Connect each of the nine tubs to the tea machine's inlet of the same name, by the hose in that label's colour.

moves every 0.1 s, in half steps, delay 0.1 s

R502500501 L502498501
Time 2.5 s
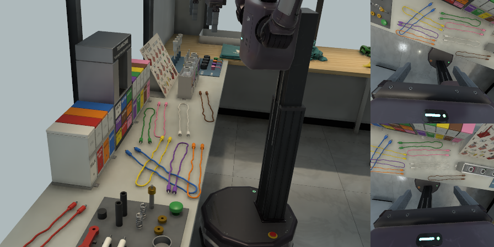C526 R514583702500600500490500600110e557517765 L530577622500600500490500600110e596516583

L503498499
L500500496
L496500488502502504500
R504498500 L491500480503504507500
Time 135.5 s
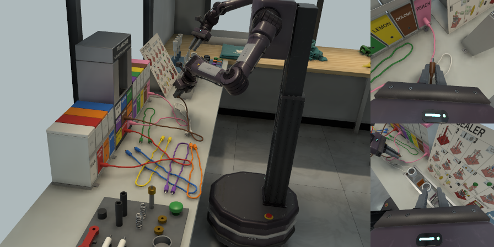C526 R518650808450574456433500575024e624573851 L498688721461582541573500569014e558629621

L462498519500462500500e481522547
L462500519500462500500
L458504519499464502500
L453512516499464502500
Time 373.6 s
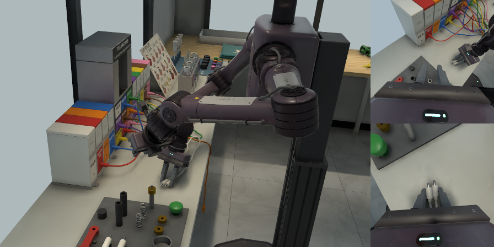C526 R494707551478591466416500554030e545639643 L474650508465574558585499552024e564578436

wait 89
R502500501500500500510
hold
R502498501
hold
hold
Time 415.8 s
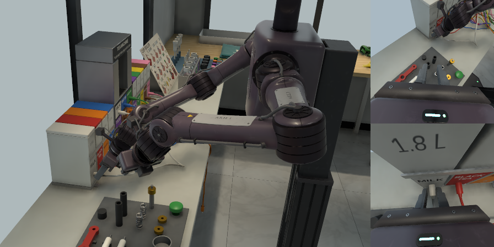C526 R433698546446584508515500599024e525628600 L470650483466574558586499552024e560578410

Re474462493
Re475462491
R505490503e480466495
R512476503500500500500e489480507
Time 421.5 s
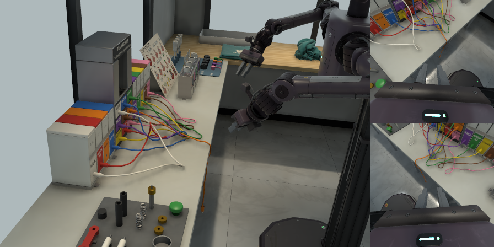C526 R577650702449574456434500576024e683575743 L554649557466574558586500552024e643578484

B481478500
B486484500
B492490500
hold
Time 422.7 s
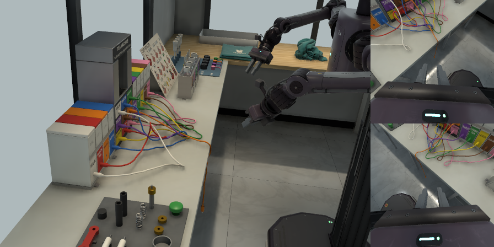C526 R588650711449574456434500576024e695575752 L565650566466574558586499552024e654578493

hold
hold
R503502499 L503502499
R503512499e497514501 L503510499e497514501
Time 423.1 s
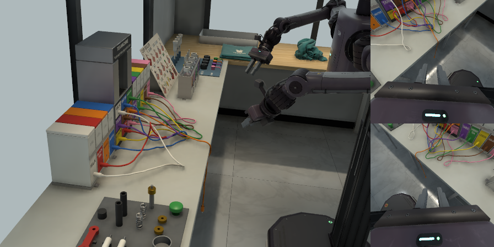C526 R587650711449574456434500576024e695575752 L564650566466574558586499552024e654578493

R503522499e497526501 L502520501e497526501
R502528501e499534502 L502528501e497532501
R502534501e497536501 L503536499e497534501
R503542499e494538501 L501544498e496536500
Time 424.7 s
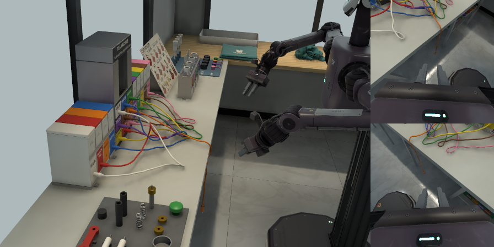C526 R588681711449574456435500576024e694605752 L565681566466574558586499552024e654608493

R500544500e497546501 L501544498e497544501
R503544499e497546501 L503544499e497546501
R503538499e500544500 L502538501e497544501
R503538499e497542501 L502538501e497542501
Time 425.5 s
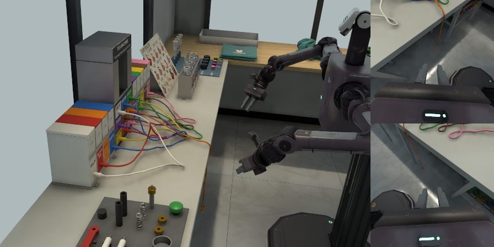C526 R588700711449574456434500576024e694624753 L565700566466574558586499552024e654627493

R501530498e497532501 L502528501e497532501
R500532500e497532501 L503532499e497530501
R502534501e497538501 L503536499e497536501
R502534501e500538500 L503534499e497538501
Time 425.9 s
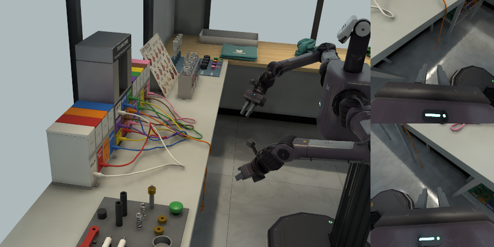C526 R588707711449574456434500575024e694631753 L565707566466574558586499552024e654634493

R500532500e497536501 L500530500e497536501
R503534499e497536501 L501534498e497536501
R503530499e500536500 L502532501e497536501
R503522499e500534500 L502522501e502534501
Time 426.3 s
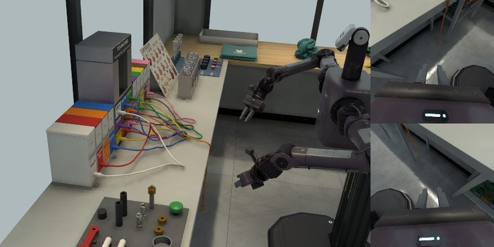C526 R588715711449574456434500576024e694639753 L565715566466574558586499552024e654642493

R503516499e500526500 L503514499e503526499
hold
hold
L500500500
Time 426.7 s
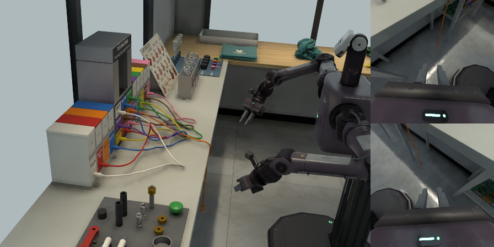C526 R588719711449574456435500576024e695644752 L565719566466574558586499552024e655648493

hold
hold
L502506504497506498516
L504512509493512496500
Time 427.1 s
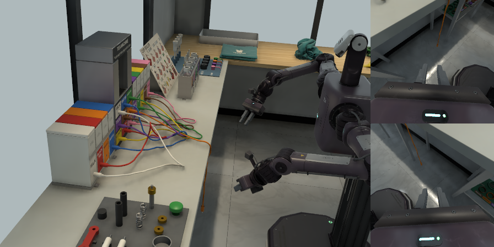C526 R588719711449574456434500576024e695644752 L565719566466574558586499552024e654647493

R500500500 L506522518489520495500
L508530521484526492500
L509532524479530492500
L509532524478532494500
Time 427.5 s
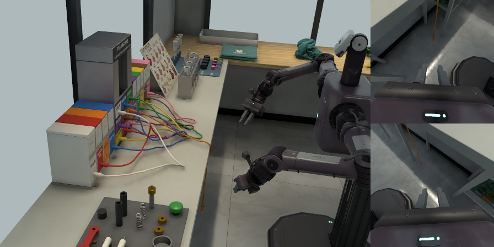C526 R588719711449574456434500576024e695644752 L566723569477580555592499539034e645649495

L507532523480532495500
L507532523480530495500e436524528
L508534521479530496500e434520530
Re497500501 L508534521479532499500e437516534
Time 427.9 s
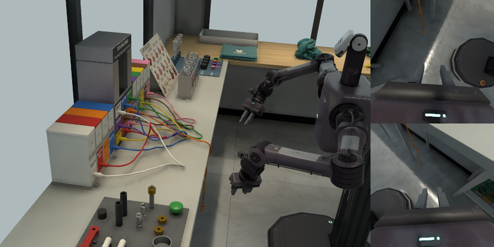C526 R588719711449574456434500576024e695644752 L567731575493589545599499516040e630653500

L504530521478532501500
L505532522478530501500
L504532521479530504500
L504530521479530504500
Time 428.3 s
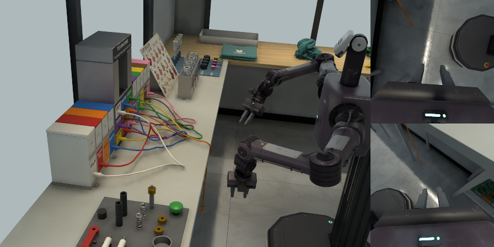C526 R588719711449574456434500576024e695644752 L568738579503595531600499492040e617656507

L504530521479530504500
L502532520480532506500
L501530522480532509500
L501530522480530509500e458498549
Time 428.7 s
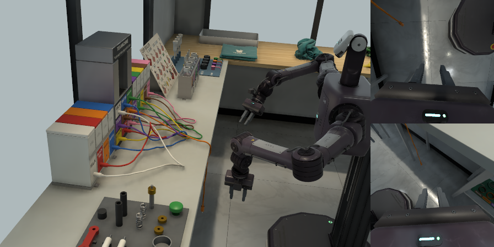C526 R588719711449574456434500576024e695644752 L568745584505599514595500469040e606659517

L501530522480530509500e456484553
L499530521482530510500
L499528521483530513500
L499528521483532513500e468492556
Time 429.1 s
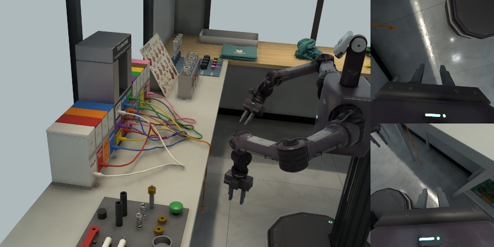C526 R588719711449574456434500576024e695645752 L568752589500600499585500447040e597658528

L498530522484532514500e471492555
L497530524486530515500e476504554
L498530522486530515500
L497528524487530518500
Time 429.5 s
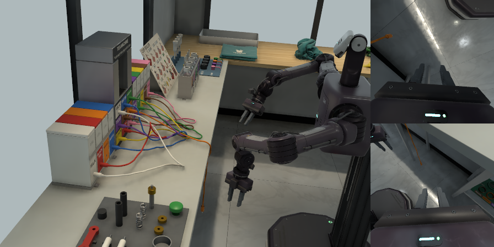C526 R588719711449574456434500576024e695644752 L567759594488599488570500429040e591657539

L497528524487530518500
L497528524488532519500
L496528526491532518500e495522535
L496528526491530518500e497526531
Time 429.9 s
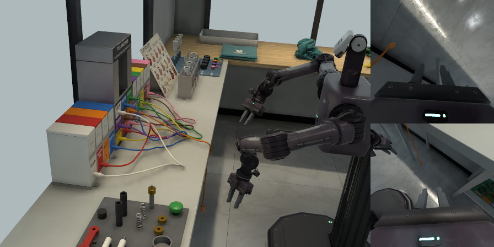C526 R588719711449574456434500576024e695644752 L566766600472594483551500414040e589661549

L496528526492530521500
L498526527494532522500
L497526528495532520500
L497526528496530521500
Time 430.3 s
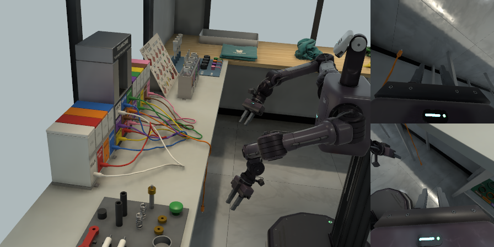C526 R588719711449574456434500576024e695644752 L565772606454588486529500404040e588665556

L497526528496530521500
L498526529499532521500e503516514
L499526532501532522500e504518509
L498528529501530522500e502514520
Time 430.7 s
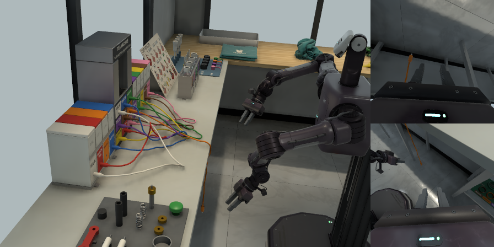C526 R588719711449574456434500576024e695644752 L564778613439579496506499400040e588669561

L497526531502530520500e499504532
L499526532505532519500e501504540
L496528533506530518500e509528512
L490530531507526516500e521558478
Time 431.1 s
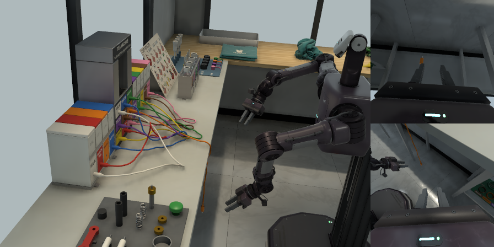C526 R588719711449574456434500576024e695644752 L563784620428568512482499402040e588671567

L473534528505522515500e528568473
L448546534504516512500e536574494
L439550535505512508500e538570507
L450540523e532554508
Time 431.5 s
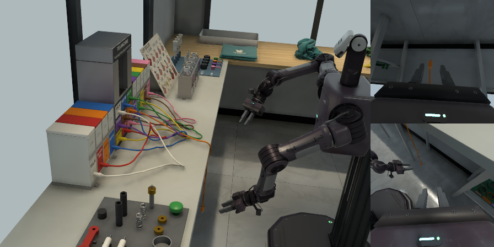C526 R588719711449574456434500576024e695644752 L557793627424560526467499406040e594685564

L469524512e521534504
L486508503
hold
hold
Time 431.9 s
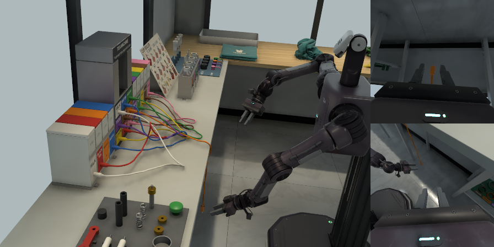C526 R588719711449574456434500576024e695644752 L549799631424558529464500407040e599693565

hold
L501500498
hold
L494498501
L486498503e506506499
L475500506e510514499
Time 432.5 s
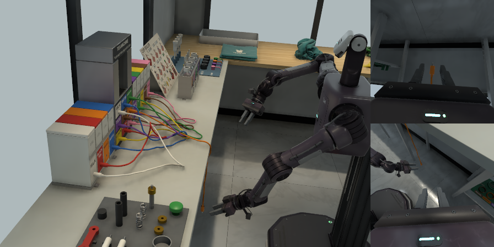C526 R588719711449574456434500576024e695644752 L548799631424558529464500407040e599692565

L465502507498498499500e513518501
L460502511e515518507
L460500511498500499500e510514514
L470500507e505506515
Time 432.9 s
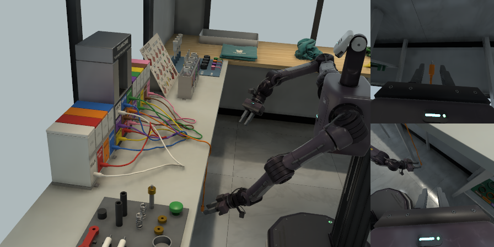C526 R588719711449574456434500576024e695644752 L540800633424559528465499406040e601696566

L481498505
L492498502
hold
hold
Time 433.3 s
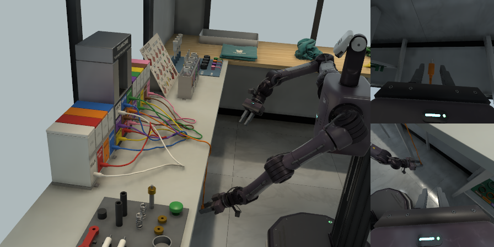C526 R588719711449574456434500576024e695644752 L536799634425560528465499406040e602697568

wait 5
L499498497500500500460
hold
hold
hold
hold
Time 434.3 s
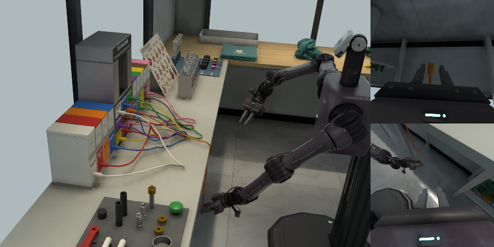C526 R588719711449574456434500576024e695644752 L536799634425560528465499406029e602696568

hold
hold
hold
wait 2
L511498486498494499500
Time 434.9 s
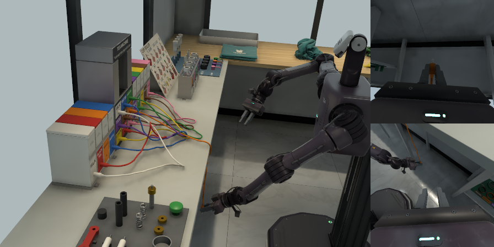C526 R588719711449574456434500576024e695644752 L536799634425560528465499406014e602696568

L524496468498488496500
L540492447498480492500
L551488433498472487500
L551486433499468483500
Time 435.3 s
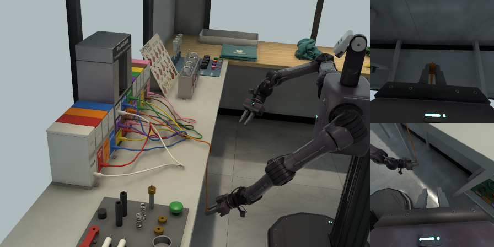C526 R588719711449574456434500576024e695644752 L543799626425564518476499403014e601695562

L547484440500468481500
L539480449503470480500
L532478456504470479500
L524474465506472478500
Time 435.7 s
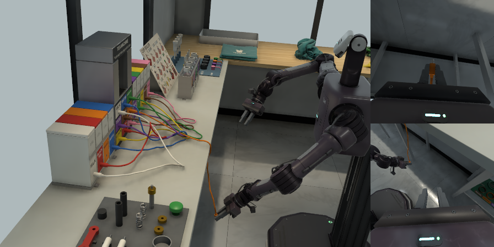C526 R588719711449574456434500576024e695644752 L552795613433574502499502400014e604694547

L521472470509474477500
L518472471511474479500
L518472471511474479500
L518472474513474480500
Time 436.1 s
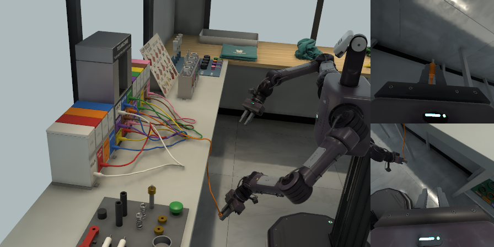C526 R588719711449574456434500576024e695644752 L557789607447585495520507402014e610696538

L517472476514474481500
L517470476514476481500
L517470476514476481500
L517472476516476482500
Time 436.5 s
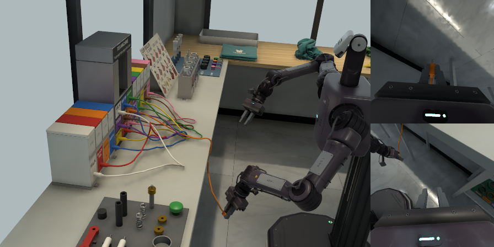C526 R588719711449574456434500576024e695644752 L561783601461592496540513409014e618700533

L517472476517476484500
L517470476518476485500e512496484
L516470477518478485500
L516470477518478485500
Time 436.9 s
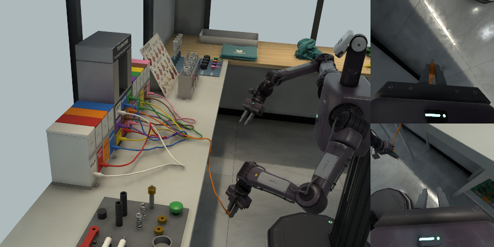C526 R588719711449574456434500576024e695644752 L564776596473596503557519420014e623701529

L518470478520478487500
L516468477521478489500
L515468479522478490500
L514468481522478490500
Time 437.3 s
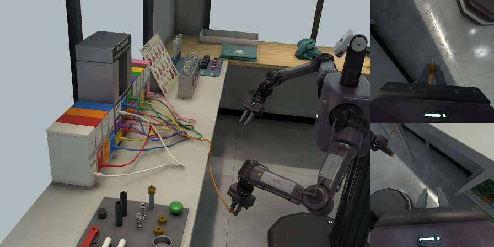C526 R588719711449574456434500576024e695644752 L568769592480597514572524435014e626699524

L514468481522480490500
L513468480521480492500
L508466479520478491500
L504464479518476490500
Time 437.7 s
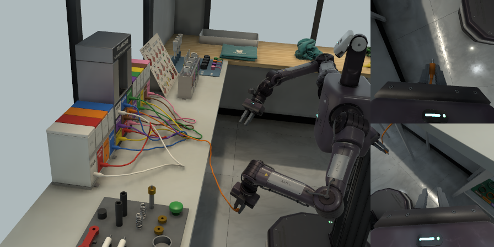C526 R588719711449574456434500576024e695644752 L571762587484595526583528451014e632695516

L498462480516476489500
L495462481515474488500e500476481
L492460483514474485500e493470481
L490460482514474485500e491464480
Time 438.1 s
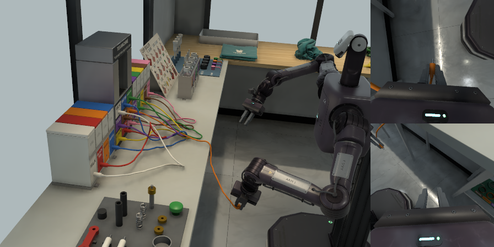C526 R588719711449574456434500576024e695644752 L570754583486593535593524472014e634690510

L490460482514474485500e494462480
L490460482516474486500
L487460483516472489500
L489462484516472489500
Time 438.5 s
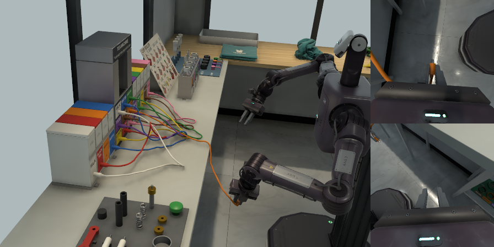C526 R588719711449574456434500576024e695644752 L567745580489590542599516493014e634682506

L488460485518472490500
L487460483518472490500
L487460483517472492500
L487458483519472493500
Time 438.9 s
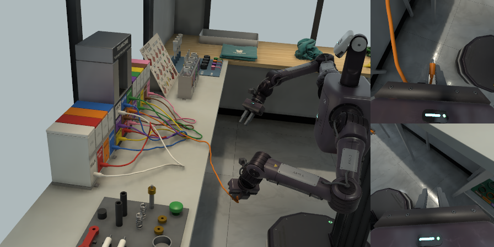C526 R588719711449574456434500576024e695644752 L564737576485585551598507517014e637678503

L489462484519472495500
L491470488514478497500
L495480492508486498500
L498490496506494499500
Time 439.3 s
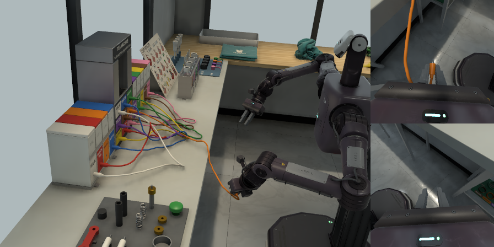C526 R588719711449574456434500576024e695644752 L562730573478579557594501535014e642672499

hold
hold
hold
L503498499
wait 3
R501496498 L503498499
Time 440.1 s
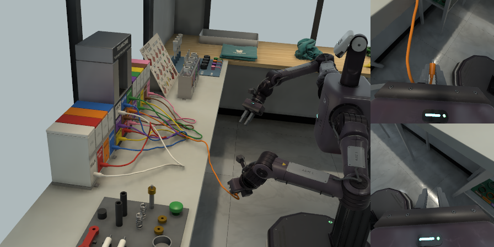C526 R588719711449574456434500576024e695644752 L561729573478578558593500536014e643671498

R501490498e497492501 L503492499e501488498
R503482499e497482501 L503482499e501480498
R503474499e497474501 L501472498e500474500
R502466501e497468501 L503466499500498500500e500470500
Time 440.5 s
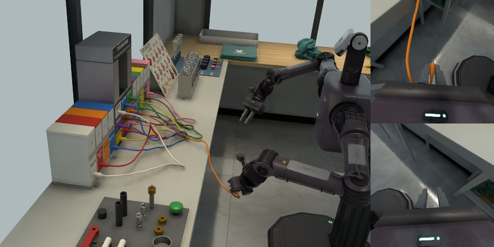C526 R588716711449574456434500576024e695642752 L562726573478578558593500536014e643668498

R500458500e497466501 L501458498e500466500
R503454499e500466500 L503454499e500464500
R503454499e500464500 L503454499e499462502
R503458499e497460501 L503456499e499460502
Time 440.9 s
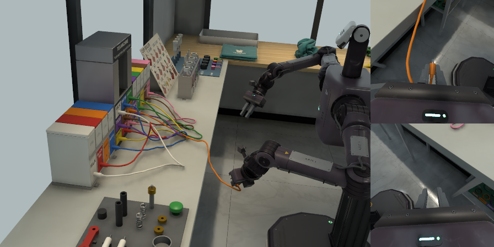C526 R588707711449574456434500576024e695635752 L562717573478578558593499537014e643660498

R500456500e494458501 L501456498e497458501
R500458500e497460501 L501456498e497460501
R502460501e497464501 L501460498e499466502
R503460499e497462501 L503460499e499464502
